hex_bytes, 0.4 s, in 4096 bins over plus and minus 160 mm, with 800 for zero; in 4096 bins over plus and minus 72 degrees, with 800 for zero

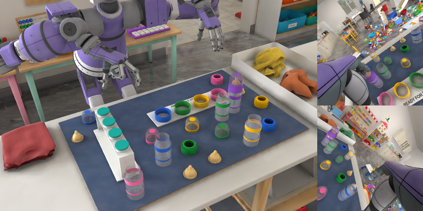R -143 540 873, 14 96 -26, 96 -19 -19, 96, tips 15 -12 123, 23 106 124, 6 106 125, -10 40 66. L 179 567 1216, 0 100 0, -47 0 88, 96, tips 15 12 123, 21 -106 124, 4 -106 125, -13 -107 122. Base. Camera 841, -2 58 81, 100 4 0

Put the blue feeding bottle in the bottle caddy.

7DB5968118DE9128C5000800800800800800800800800800800800800800800800800800800000800800800800800800800800800800800800800800800
